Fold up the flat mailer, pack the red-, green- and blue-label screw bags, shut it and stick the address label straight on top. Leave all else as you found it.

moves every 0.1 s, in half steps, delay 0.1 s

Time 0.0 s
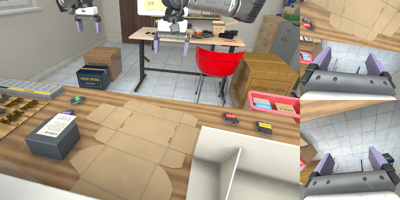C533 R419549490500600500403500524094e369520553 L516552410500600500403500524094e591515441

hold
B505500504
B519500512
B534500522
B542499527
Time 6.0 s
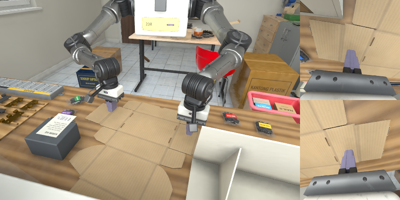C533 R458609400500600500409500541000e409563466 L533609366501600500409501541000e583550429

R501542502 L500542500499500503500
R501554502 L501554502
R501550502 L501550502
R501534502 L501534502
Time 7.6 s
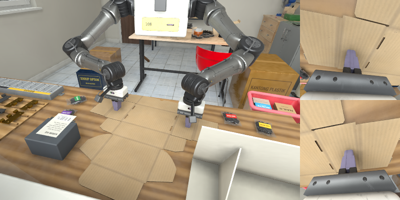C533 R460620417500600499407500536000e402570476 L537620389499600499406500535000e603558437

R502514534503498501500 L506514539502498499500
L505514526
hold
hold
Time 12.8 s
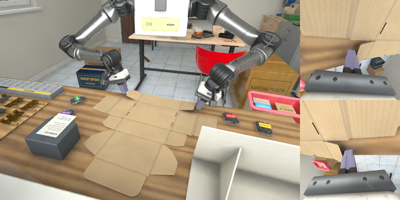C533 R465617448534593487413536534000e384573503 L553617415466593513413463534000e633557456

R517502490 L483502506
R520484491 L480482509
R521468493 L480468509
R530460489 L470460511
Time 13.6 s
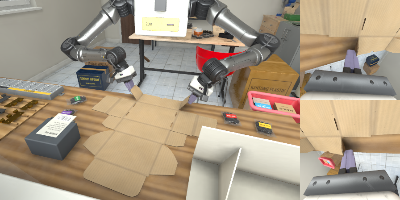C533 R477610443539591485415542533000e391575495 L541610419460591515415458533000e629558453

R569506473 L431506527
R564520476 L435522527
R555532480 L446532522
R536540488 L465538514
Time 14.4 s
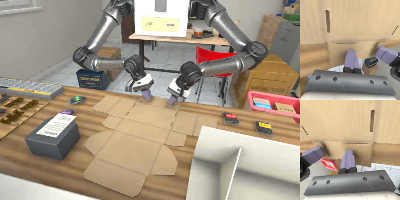C533 R496617436539591485415542533000e408584484 L522617426461591515415458533000e616566448

R487448499505500511500 L509448491495500489500
R467428484508500523500e494448452 L515428465492500477500
R444426464511500530500 L521426434489500470500
R422452438510500528500 L518452402490500472500
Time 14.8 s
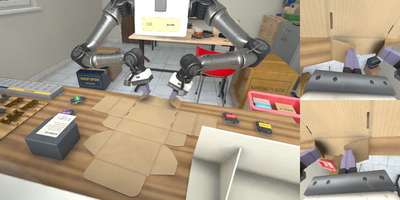C533 R493608435531594488412533534000e408578478 L524608424469594512412467534000e615561445

R407486425510500522500 L517486385492500477500e457464462
R399506427508500518500 L519506382494500483500e455472468
R397512428505500515500 L525512379493500485500
R398518429504500514500 L528518378493500485500
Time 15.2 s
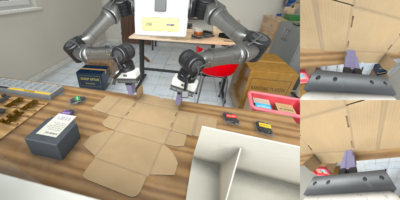C533 R474603421514599495408515536000e404567472 L528602400486599506408484536000e606552436

R399522431506500513500 L529524379494500487500
R409524433504500514500 L523526389492500488500
R426524437503500512500 L513526402493500490500
R449520450501500508500 L506522425496500491500
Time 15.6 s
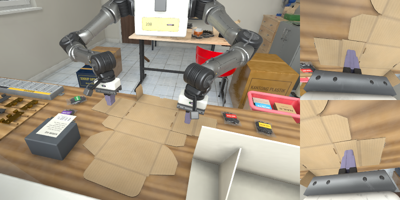C533 R453607406504600499407504536000e402563471 L533607375495600502407495536000e593550431

R469514466501500506500 L502516451
R486510484 L501510478497500497500
R498504496
hold
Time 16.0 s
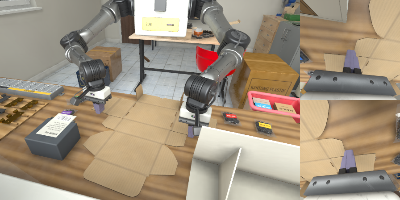C533 R445610398500600500407500536000e404561468 L534610364499600500407499536000e581550429

hold
R499500498 L499500498
hold
R500502500 L498504501
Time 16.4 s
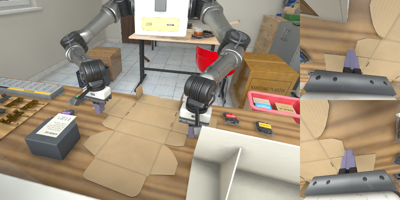C533 R445611398500600500407500536000e404561468 L534610364500600500407500536000e582550429

R502518499 L499520498
R501536497 L499538498
R499546498 L499546498
R501542497e509510500 L499544498500498500500
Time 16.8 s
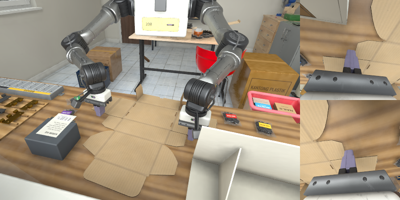C533 R445614397500600500407500536000e405563468 L534614363500600500407500536000e580552429

R503528497499500498500 L496530500
R506512495 L494514501
R511504495 L488504503
R515504493 L483504506
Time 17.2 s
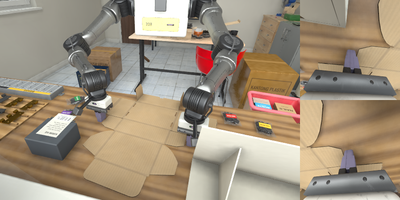C533 R446620397500600500407500536000e407564468 L534620363500600500406500535000e576555430

R514504496 L483504506
R511502500 L489504505
R507498501 L491498504e498492496
R507490501 L491492504
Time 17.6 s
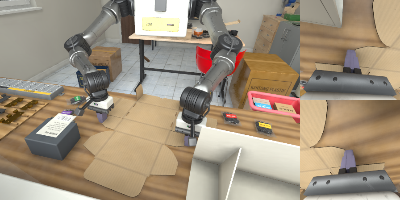C533 R447620396500600500407500536000e408565467 L532620364500600500406500535000e576555430

R508480499 L491482504
R509472496 L489474505
R515466493 L485466505
R519462494 L481462506
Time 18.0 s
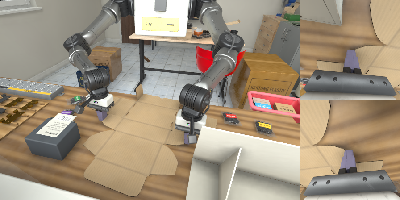C533 R448617396500600500407500536000e408563467 L532617364500600500406501535000e577553429

R526462490 L474460510
R526466490498500496500 L472466510502502505500
R508480499493500479500 L493480503509502520500
R483502510488500464500 L517500494514500535500
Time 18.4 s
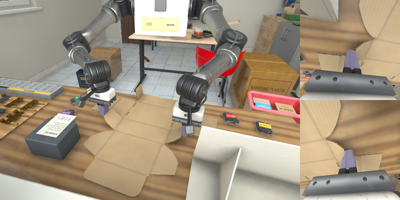C533 R451609394500600500407500536000e409561465 L528609365500600500406500535000e578549429

R466530517485500456500 L533530490517498543500
R469550514483500457500 L529552491517500543500
R484550507484500465500 L515550495512500536500
R500534500489500474500 L498536501507500525500
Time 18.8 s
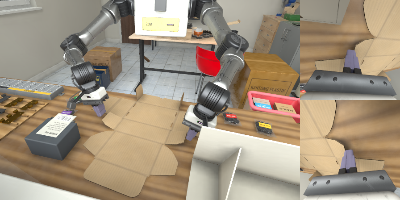C533 R446614397529595490411530534000e400567476 L533614363472595511411469533000e581555431

R514516492494500487500 L486516504504500514500
R519502489e507498492 L482500504502500504500
R520482491 L480482505
R518468492500500500500 L479468507
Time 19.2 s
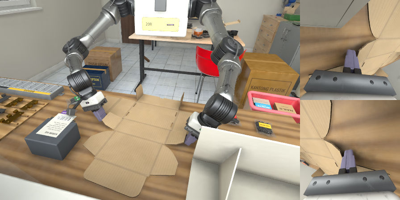C533 R448619396540591485415542532000e400571479 L531619364460590515415457532000e578558432

R530460489 L470460511
R545460484 L455462518
R556468479 L445468520e500488496
R564478476 L438478523
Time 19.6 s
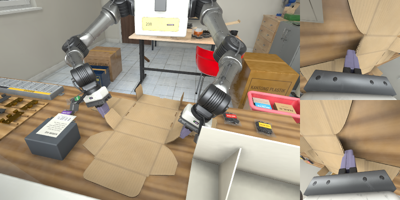C533 R454611393540591485415542532000e402568475 L525611367460591515415458532000e580556431

R569492473 L433492526
R570508475 L429508527
R563522479 L435522527
R555530480 L444530523
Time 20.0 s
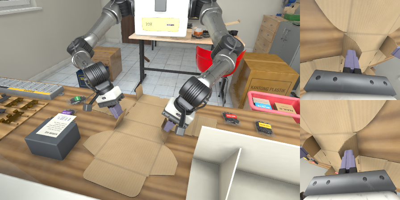C533 R468609388539591485415542532000e412568467 L511609372461591515415458532000e576556431

R537536485 L465538514
R521538493 L481538506
R506526499 L493526503
R500506500 L498506501
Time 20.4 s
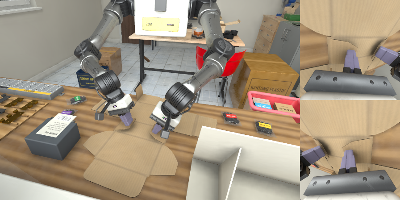C533 R477616385540591485415542532000e421571464 L502617375460591515415458532000e569560432

R495480502502500504500 L504480500498500496500
R491456504504500509500 L510458498496500491500
R489444505505500511500e484464488 L511444495495500489500
R491448504504500509500 L511448495498500490500
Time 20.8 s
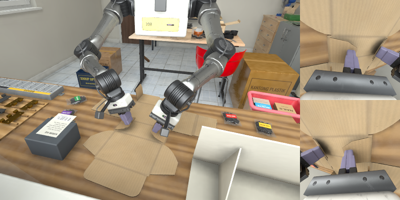C533 R476613385537592486414539533000e420569463 L503613375463592514414461533000e571558431

R495468502502500505500 L505466498499500494500
R498490501
hold
hold
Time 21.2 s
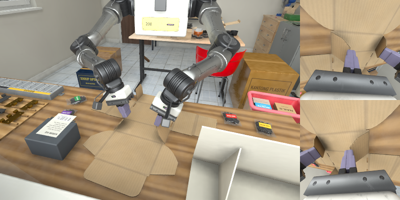C533 R475606386532594488412535534000e418564461 L504606374468594512412466533000e573554430

hold
R495480528503500512540 L523480516495500489540e538484496
R489464560507500521540 L549464535491500480540
R482468587508500523540 L577468553491500475540
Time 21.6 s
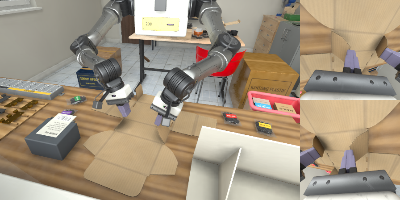C533 R475604388529595489411531534000e417564462 L506604376471595511411469533000e576553430

R471486607510500522540 L593486561493500479540
R449502606508500518540 L605502547494500483540
R430514593507500515540 L612514524495500485540
R412520579506500513540e423494563 L615520501497500488540e581490525
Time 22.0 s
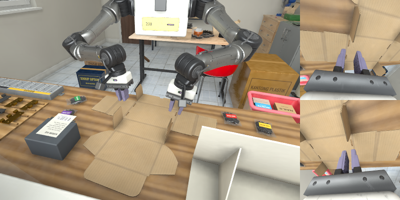C533 R468600408514599494408516535015e405563469 L525600386486599505407485535030e597550432

R403526567507500510540e425490568 L615524488498502490540
R412532557506500508540e437492565 L603532485499500492540
R430534544502500505540 L580536488499500494537
R461524526502500504540 L545524493
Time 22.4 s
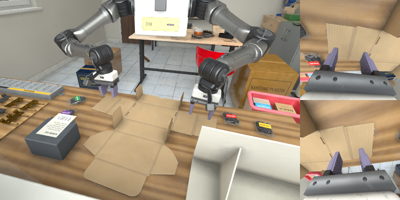C533 R449605423507600497407507536051e389562483 L548605385493600502407493535066e612549438

R484508509501500502534 L515506495
hold
hold
hold
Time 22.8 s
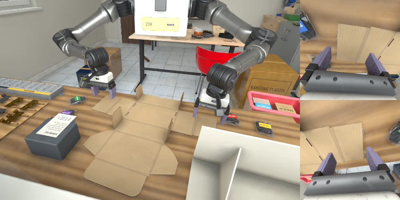C533 R444608426505600498407506536087e386562487 L554608384495600502407494535094e615550439

hold
R500510500 L500510500499500498500
R502522499 L500520500
R501538502 L501538502
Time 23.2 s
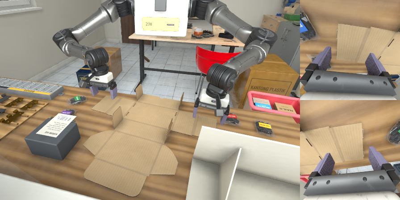C533 R444609426505600498407506536094e386562487 L554609384495600502407495535094e614550439

R502548504502500499500 L502548504
R500544504 L502542504498500501500
R501528502 L501528502
R502516499 L500516500
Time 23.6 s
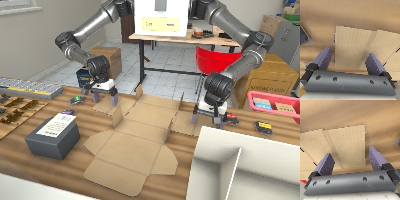C533 R444618427505600499407505536094e388565488 L554618385495600502407495535094e613554440

R503510497 L496510502
R506506495 L493504503
R513504494 L487504506
R516504493 L483504506
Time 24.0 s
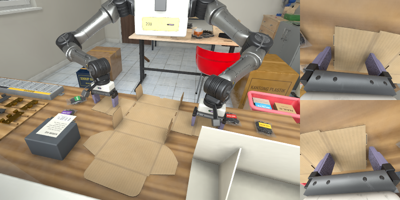C533 R444620427504600499407504537094e389566488 L554620385496600501407496535094e613555440

R517504494 L485504507501500502500
L487504506
L489502505
R508496499 L491496504
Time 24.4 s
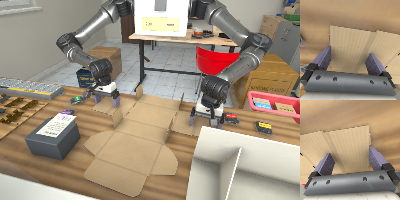C533 R446620426503600499407503537094e390567487 L553620385497600501406497535094e612555440

R508488499 L491488504
R510478498498498496500 L489478505
R512474497 L486474504
R515468495 L485468505
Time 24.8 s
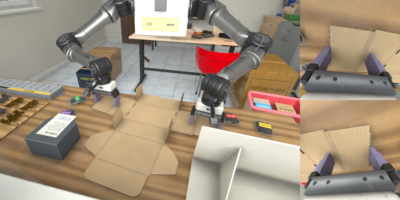C533 R446618426503600499407504536094e390566486 L553618386497600501406497535094e612554440

R517464494 L481464506
R523460492 L475464509
R528462490 L472464510
R532464488 L466466513
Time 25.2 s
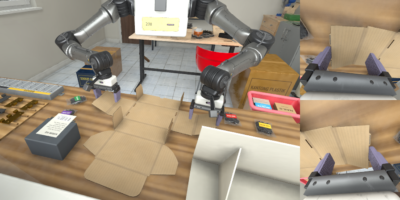C533 R448611425503600499407503536094e390564484 L551611386497600501406497535094e613552439

R530470489 L468470512e491486491
R506490499 L491490504
R478512510 L519510494
R462538517 L537540490
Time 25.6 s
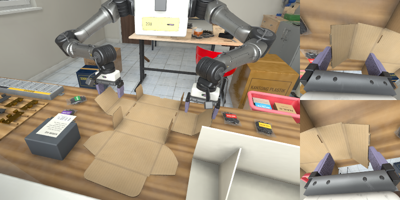C533 R452605423504600499407504536094e392563481 L547605387497600501406497535094e612549438

R463558516e480508533 L538558487
R476562511 L525562491
R492552501 L507552497
R508530494 L492532501
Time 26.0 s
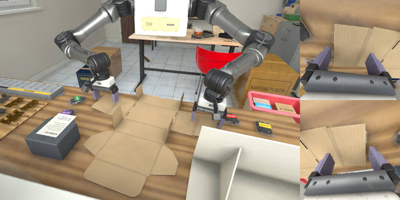C533 R445615427505600499407505535094e388565487 L554615385496600502407495535094e613553440

R516510493 L485508505
R516490493 L485490505
R513478494 L485478505
R519470494 L481470506
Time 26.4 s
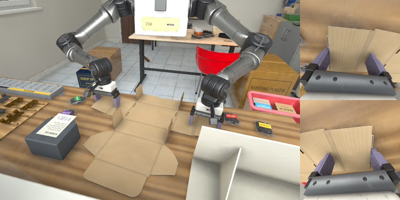C533 R447619426504600499407505535094e390566486 L552619386496600501406496535094e612555440

R523466492 L475468509
R528466490 L472468510
R531468491499500498500 L468470512
R529476491501500502500 L470478511499502498500
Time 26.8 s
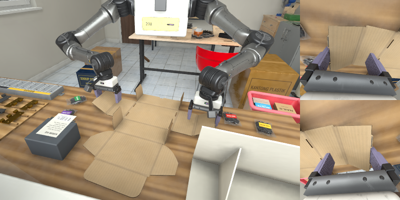C533 R449612425503600499407503536094e391564484 L549611387497600501406497535094e612552439

R523486492502500505500 L476486511497502493500e486488489
R514494496502500504500 L485494507
L493498503500500500500
hold
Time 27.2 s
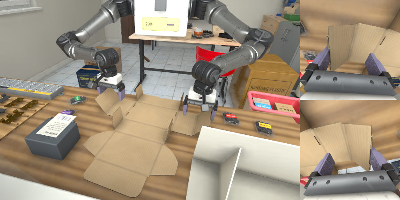C533 R453608423500600501407499536094e394564479 L546608388501600499406502535094e610550437

hold
R503502501500500500460 L497502503501500502460
R503502501500500500460 L497502503501500502460
R503500501499500498460 L497502503500500500460
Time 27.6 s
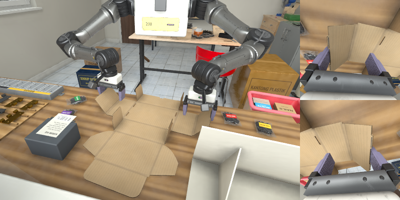C533 R453608423500600501407499536094e394564479 L545608388501600499406501535094e610550437

R503500501499500498460
R503502501500500500460 L497502503501500502460
R502502499498500501460 L497502503501500502460
R500500500497500499460 L496502502501500502460
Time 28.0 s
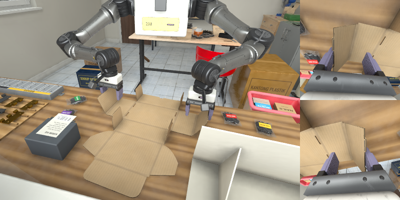C533 R454608423500600501406499535063e394564479 L545608388501600499406502535071e610550437

R500500500499500498460 L496502502501500502460
R501500502500500500460 L498500501501500502460
R500500500500500500464 L501500502500500500460
L501500502500500500466
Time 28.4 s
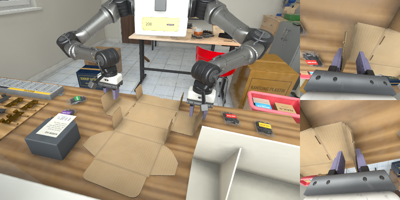C533 R454608423500600500406500535027e394564479 L545608388500600499406501535034e610550437

R500500500
hold
hold
R503500501 L500500500
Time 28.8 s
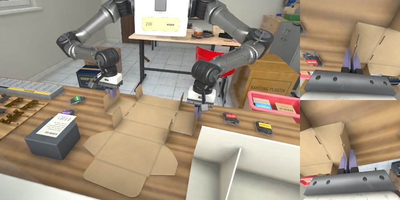C533 R454608423500600500406500535002e394564479 L545608388500600499406501535003e610550437

R509490511500504500500 L504490498500504500500
R520482524500508500500 L505480498500508500500
R529486546500516500500 L506486499500514500500
R533498560500520500500 L505498502499518498500
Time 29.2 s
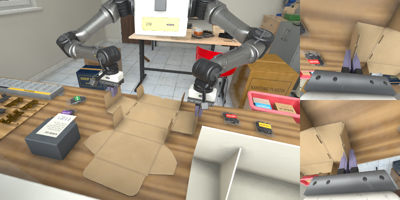C533 R455605425500600500408500538002e394564479 L546606388500600499408500538002e610549437

R526504548501514502500e501510506 L498506505499514498500
R518504520503506501500 L492504506499506498500
R515488500503502503500 L485488507499502498500
R520472491 L480470509498500496500
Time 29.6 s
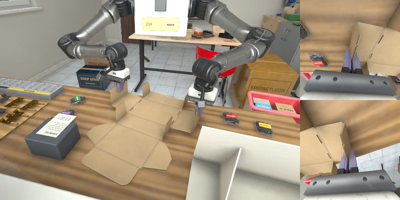C533 R461605435498600501412498548002e394566480 L546606389502600498412503547002e611549437

R525464487501500502500 L475464513499500498500
R527464486500500500500e518474466 L472466515500500500500
R529466482500500500500e514464463 L471470518500500500500
R531470482499500498500e516460462 L467472519500500500500
